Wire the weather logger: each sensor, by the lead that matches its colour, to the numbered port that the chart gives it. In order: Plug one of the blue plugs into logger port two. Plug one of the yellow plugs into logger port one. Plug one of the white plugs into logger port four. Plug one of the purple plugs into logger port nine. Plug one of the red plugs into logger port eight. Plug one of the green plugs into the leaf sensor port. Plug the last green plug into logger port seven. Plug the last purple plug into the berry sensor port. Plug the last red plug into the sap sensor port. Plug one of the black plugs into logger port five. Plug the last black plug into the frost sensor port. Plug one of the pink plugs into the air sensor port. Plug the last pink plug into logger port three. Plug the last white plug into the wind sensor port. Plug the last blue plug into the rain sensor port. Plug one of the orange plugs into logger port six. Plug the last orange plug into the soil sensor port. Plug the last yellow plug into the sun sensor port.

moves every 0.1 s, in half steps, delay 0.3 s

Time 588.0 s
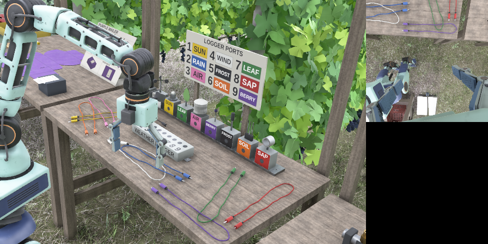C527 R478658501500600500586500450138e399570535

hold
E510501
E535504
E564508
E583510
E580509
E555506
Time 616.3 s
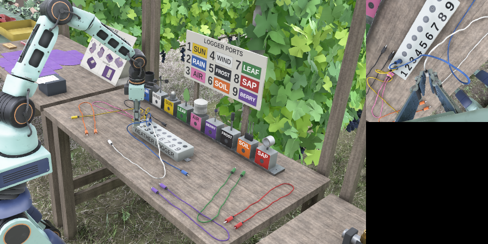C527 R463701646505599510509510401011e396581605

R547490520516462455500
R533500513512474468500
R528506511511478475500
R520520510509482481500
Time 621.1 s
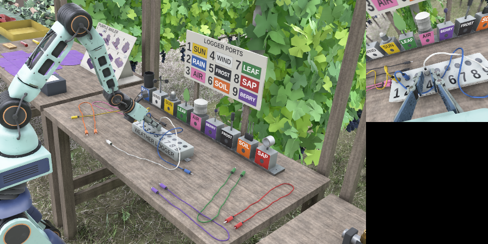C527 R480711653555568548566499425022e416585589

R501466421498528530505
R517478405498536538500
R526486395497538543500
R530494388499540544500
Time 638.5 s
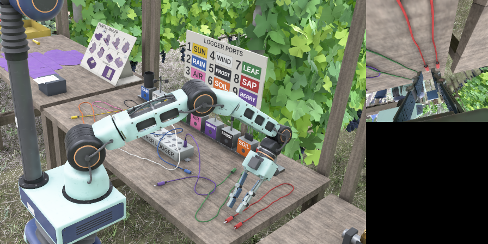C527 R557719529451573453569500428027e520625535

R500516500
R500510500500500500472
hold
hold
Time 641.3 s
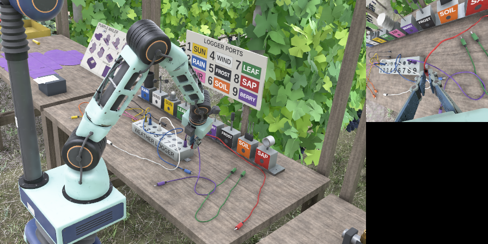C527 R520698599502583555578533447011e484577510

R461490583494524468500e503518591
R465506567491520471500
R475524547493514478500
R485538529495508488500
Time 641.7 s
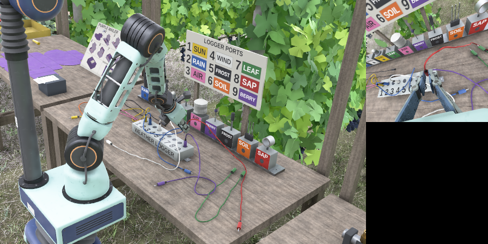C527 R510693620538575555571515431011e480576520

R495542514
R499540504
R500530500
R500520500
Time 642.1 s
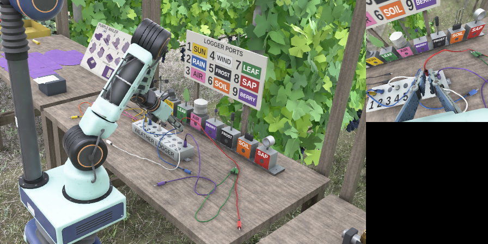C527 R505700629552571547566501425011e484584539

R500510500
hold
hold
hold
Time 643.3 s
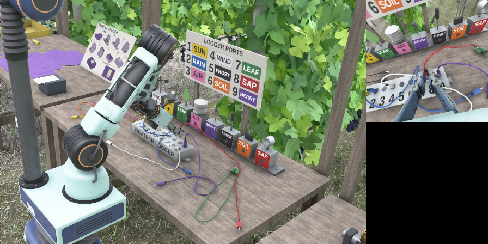C527 R505706629553571547566501425011e488589543

R501520498e517518507
R498522499499500502500
R498526496496500505500
R497528495496500505500
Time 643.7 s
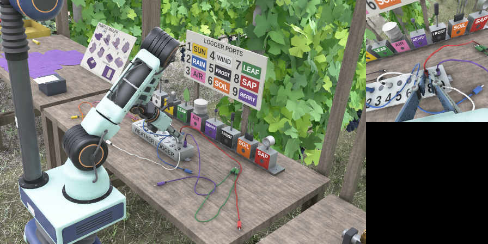C527 R505710629553571547566501425011e489591545

R497534495495500506500
R497532495
R497536492493502508500
hold
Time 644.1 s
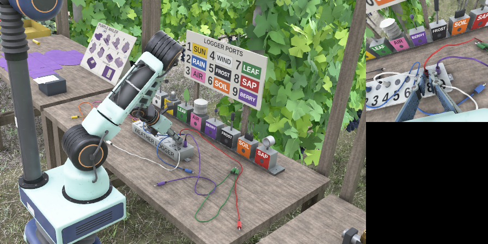C527 R505713629552571547566501425011e492594547

hold
R497520495493500505500
R498512496495500503500
R498510496
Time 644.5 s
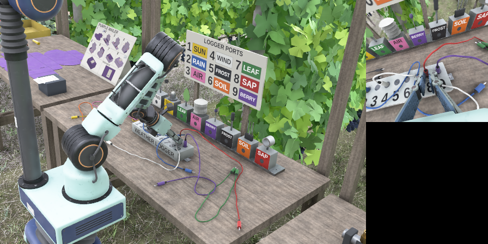C527 R505714629553571547565502424011e493595548

R498510496497500503500
hold
hold
hold
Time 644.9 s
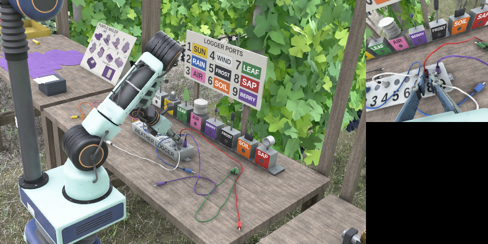C527 R505713629552572546565501424011e492595548

hold
hold
hold
hold
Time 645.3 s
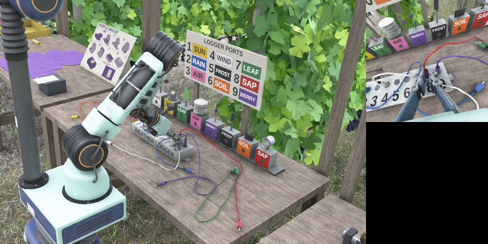C527 R505714629552571547565501424011e492595548

hold
hold
hold
hold
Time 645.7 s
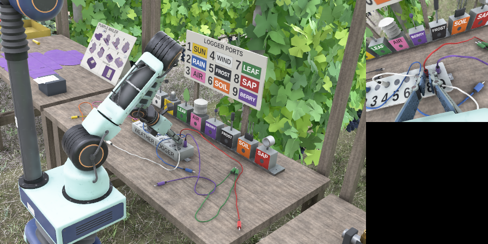C527 R505714629552571547565501424011e492595548

hold
hold
hold
hold
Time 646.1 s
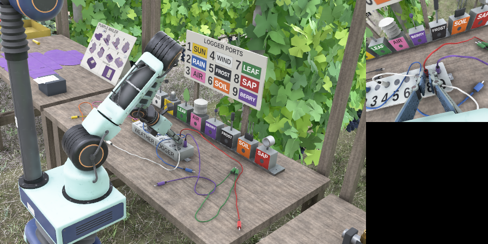C527 R505714629552571547565501424011e492595548

hold
hold
R500502497497500500500
R498496499500500500500
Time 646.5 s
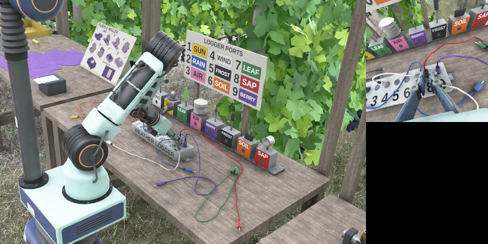C527 R505714629552571547565501424011e492595548

R500494500
R500494500501500498511
R500494500500500497500
hold
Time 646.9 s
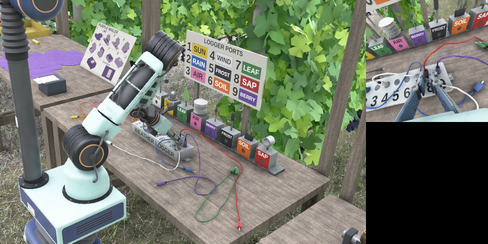C527 R505713629552572547565502424011e492594547

hold
R498500499
R494498495
R488492489e499494492
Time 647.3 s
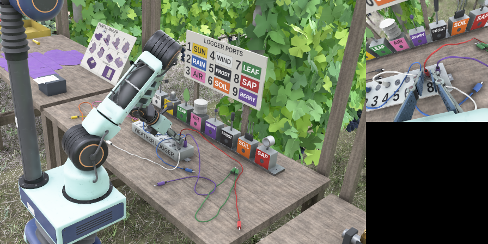C527 R505713629553571546565501424022e491594547

R480482480502502501497
R476472473503504503500
R478458467509508508500
R488444465517516515500
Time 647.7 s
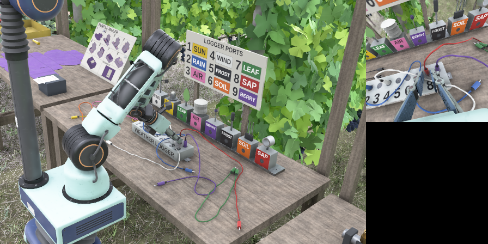C527 R503711627553571546565501424022e491593547

R506428463526526525500
R523422464535534533500e449440397
R543426463539540540500e446450394
R560436462543542545500e439458409
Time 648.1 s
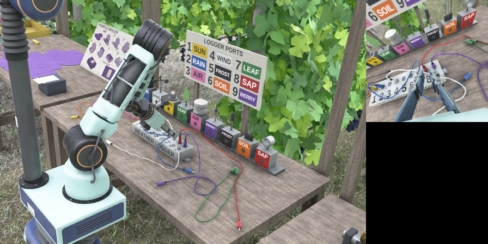C527 R499701620551571549557514419019e485584537

R571450459544544547500e444470430
R579468450543546548500e480488435
R586488445540544551500e537514418
R594496441540544554500
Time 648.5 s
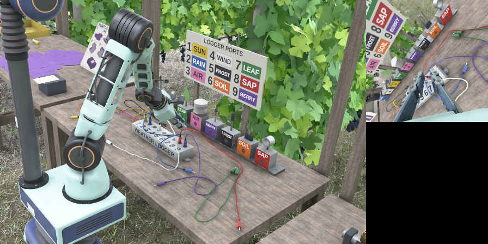C527 R510685612544570556521552417019e472572516

R595502440540546554500
R588510442538546554500
R580528448535544554500
R572546454533542556500
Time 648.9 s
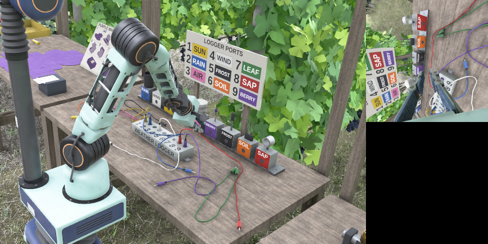C527 R529682600536569563469572438019e477574498

R563566459532542557500
R556582464531542559500
R549590468528540559500
R545588470525538556500
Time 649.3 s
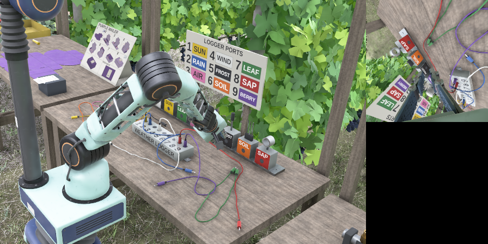C527 R546690589529565570424560475019e493588479

R539578473520532550500
R531564480517526541500
R523544486510520530500
R514526491507512519500
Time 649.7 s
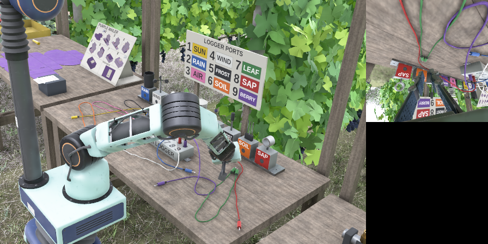C527 R557709582522562576403522510019e507608470

R507512495503506508500
hold
hold
R500500500
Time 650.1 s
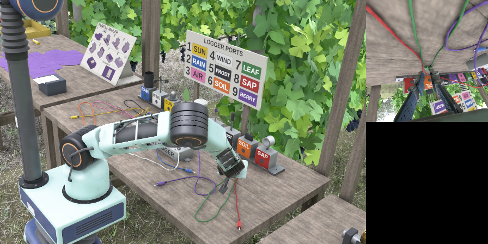C527 R561718579518559578403500523019e512615471

R502500501497500500508
R502500510497504500500
R503502521497508500500
R505504537495514503500
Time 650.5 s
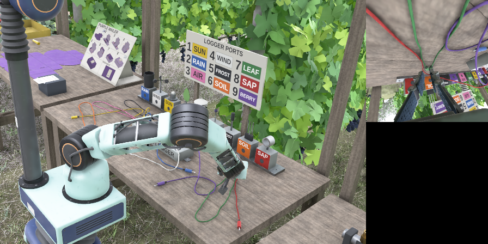C527 R561718579519560578403500523019e512616471

R508504552492520503500
R507506562489524504500
R509504559489526504500
R509506556492524503500
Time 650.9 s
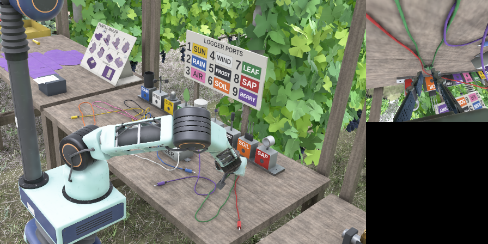C527 R563718585524563574405500531027e514618472

R507510549492520503500
R505518531496514502500
R503522518497508500500
R502520504
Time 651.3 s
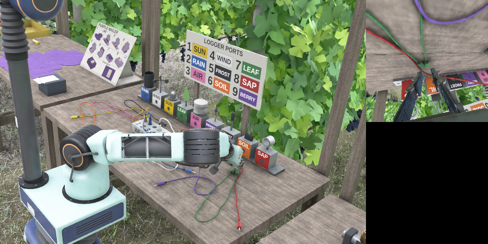C527 R564720598534569564412500548027e521632475

R497516497
R492510488
R489506482
R489508479
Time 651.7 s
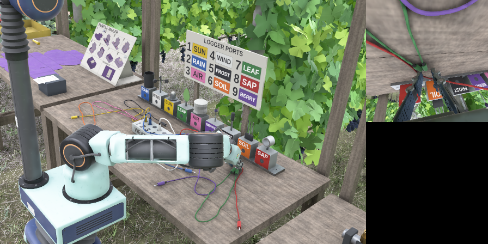C527 R565724602537571560415501552027e524638481

R489508479
R489508479
R490508481
R492510485
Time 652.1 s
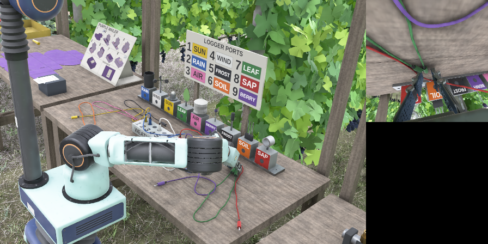C527 R563724599537570561415501552027e523639478

hold
hold
hold
R498508496497502503500
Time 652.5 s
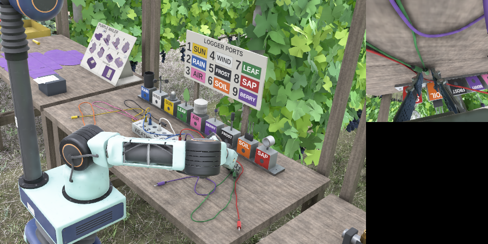C527 R561724596538570561414501552027e522639474

R500508494497504503473
hold
hold
hold
hold
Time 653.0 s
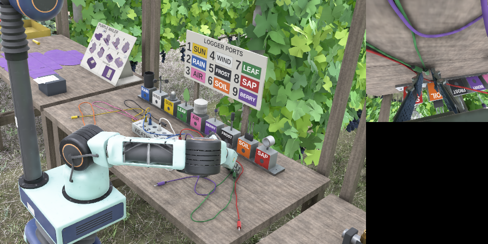C527 R561724596538570560415501553025e522639475

hold
hold
hold
hold
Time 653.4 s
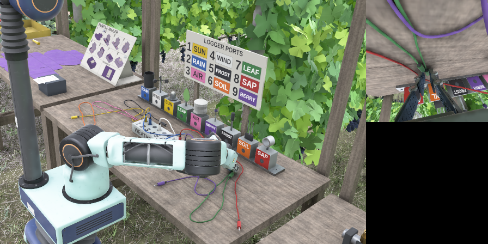C527 R561725595538571560415501553015e522639474

hold
hold
hold
hold
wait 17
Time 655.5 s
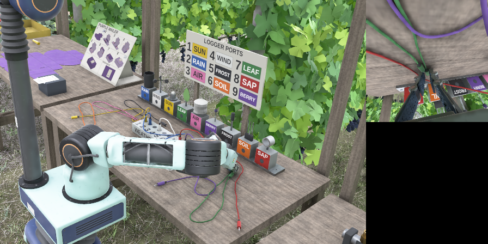C527 R561725595538571560415500553015e522639475

hold
hold
hold
hold
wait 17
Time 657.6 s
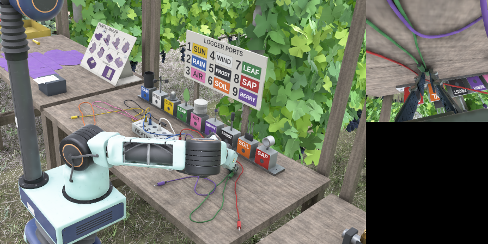C527 R561725595538571560415500553015e522639475

R498498499e498496499
R497488500498498499500e497488500
R493470505494490492500e495464509
R488454508489482485500e491440516
R481440513481472476500
R476434519477464466500
R467432522472456459500
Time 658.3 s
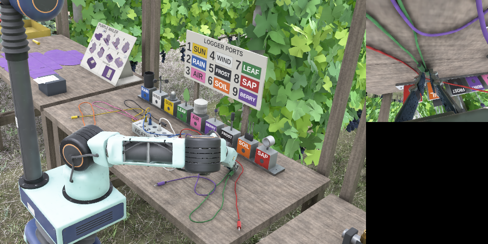C527 R560722596538571559414504551015e521636475

R466430523467452455500
R462434525466448454500e444392560
R461442527465448456500e439404561
R455452530465448456500
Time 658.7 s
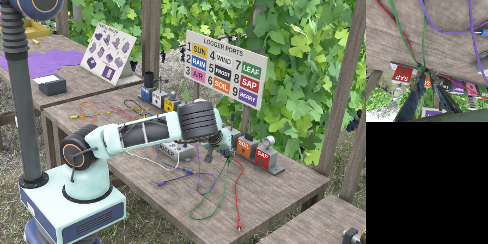C527 R555708599540571557408532524015e516615483

R448464535465448456500
R442480539463448454500
R439490542462450456500
R435496544460450457500e458468572
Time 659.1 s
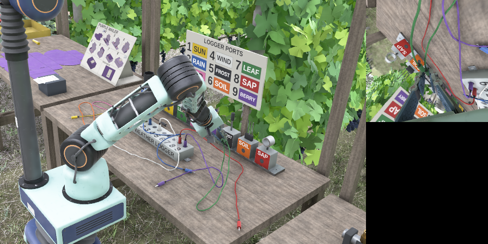C527 R546695605543572555426563476015e503593497

R432498544460448457500
R431502546460448457500
R431502546459448459500
R431500546459448459500e464492562
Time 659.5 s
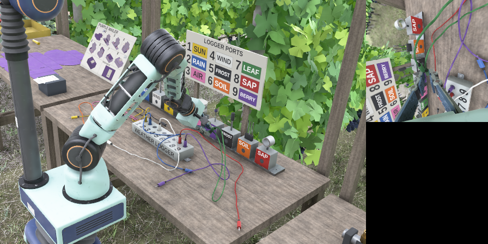C527 R532692614547571552467569435015e492583513

R432500544459450462500e471498557
R435502544459450462500e475502555
R435504544461452463500e479508554
R446514535467458468500
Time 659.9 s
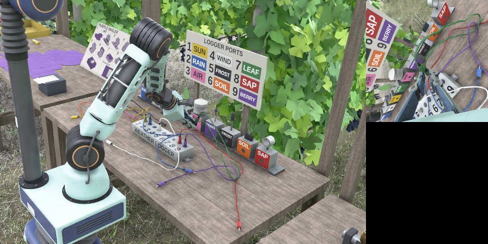C527 R517692624550571550518547414015e484580527

R458524527473468476500
R474536517482480484500
R486546509489488491500
R495546503
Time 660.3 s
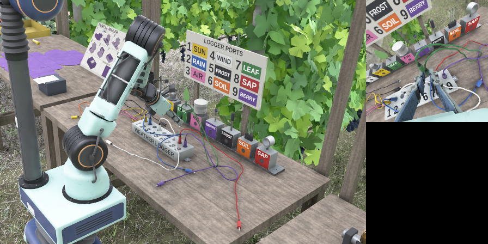C527 R503693633552571547557512419015e479582539

R499540502500498500500
R500528500
R500518500
hold
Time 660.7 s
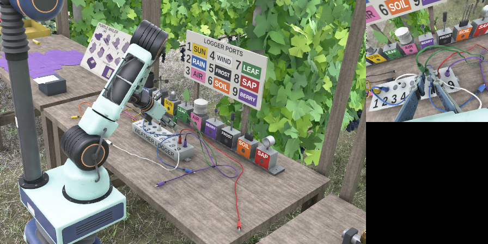C527 R499703635553571546565500424015e482588548

hold
hold
hold
hold
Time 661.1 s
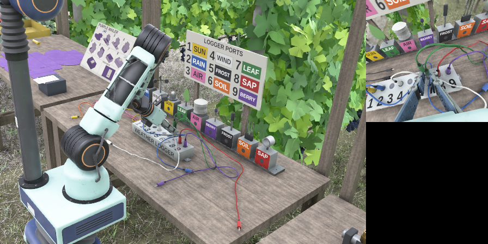C527 R499707636553571546566500425015e484590551

hold
hold
hold
hold
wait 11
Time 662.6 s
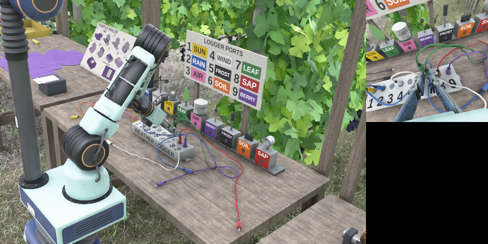C527 R499707636553571546566500425015e484590550

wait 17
R500492500
R501480498
R504464495500496497500e491478474
R509448492501488493500
R520430486502476489500
R533422478502466483500
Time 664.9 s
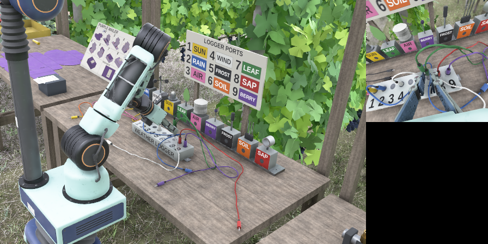C527 R499705635553571546566500425015e483589549

R549428466499454477500
R563444452493446475500e481464401
R577466440483442474500e502480403
R582486437477444475500
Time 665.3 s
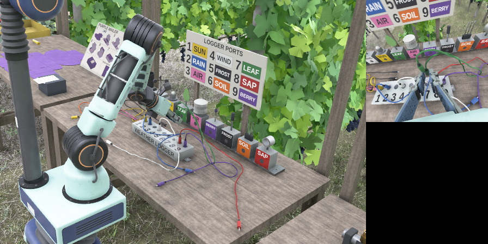C527 R504691632550566556577495437015e477579536

R589496432470446474500
R599500424464448474500
R599500424459452474500
R600502423454454473500
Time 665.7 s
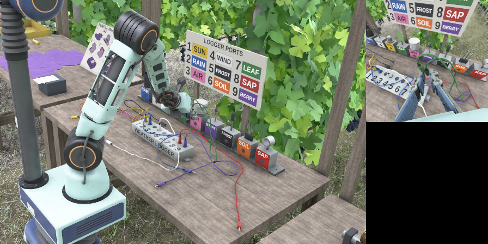C527 R519682621536565567593473476015e477574515

R597502423450458472500
R597502423449462471500
R596502424446464471500
R592506429447468469500
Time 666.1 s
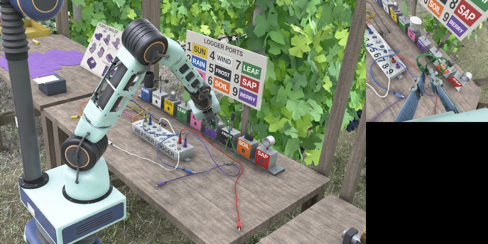C527 R541682604526578557586455523015e483576505

R588522433446468468500
R580540440445470465500
R569562449447472464500
R561580455445472462500
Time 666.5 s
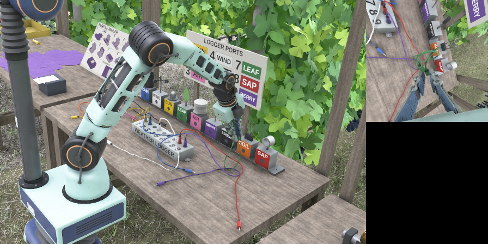C527 R562683587531590532564456563015e486578510

R553590464449472464500
R545596470452474466500
R531590477463478473500e518556595
R523584486472482478500e522560575
